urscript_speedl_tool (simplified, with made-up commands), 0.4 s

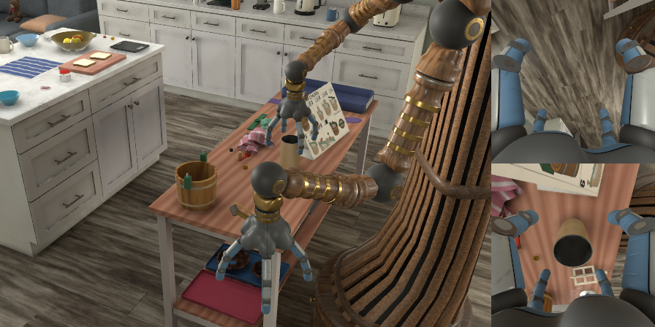R 201 938 1827, 1 100 1, 27 0 -96, 168, tips 0 -94 179, 94 0 179, 0 94 179, -94 0 179. L 65 893 990, 0 100 0, -1 0 100, 195, tips 0 110 179, 110 0 179, 0 -110 179, -110 0 179. Base. Camera 1714, 1 50 87, 100 -2 0

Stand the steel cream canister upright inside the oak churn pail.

right: speedl(in_tool([-0.002, -0.001, 0.000, 0.00, 0.00, 0.00]), a=5)
right: rq_move(72)
right: set_thumb([0.000, 0.032, 0.001])
right: set_index([-0.042, 0.000, 0.000])
right: set_middle([0.000, -0.043, 0.000])
right: set_ring([0.043, 0.000, 0.000])
left: speedl(in_tool([0.000, 0.000, 0.000, 0.00, 0.00, 0.00]), a=5)
left: rq_move(0)
left: set_thumb([0.000, 0.000, 0.000])
left: set_index([0.000, 0.000, 0.000])
left: set_middle([0.000, 0.000, 0.000])
left: set_ring([0.000, 0.000, 0.000])
set_base([0.000, 0.000, 0.000])
